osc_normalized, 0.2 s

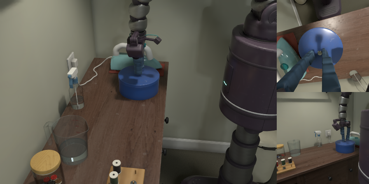R 516 -143 112, 0 -5 -100, 7 100 -5, 34. Camera 369 1044 778, 10 -83 -55, -99 -12 0

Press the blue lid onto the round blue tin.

[-0.006, 0.005, 0.167, -0.010, -0.032, 0.004, -0.24]
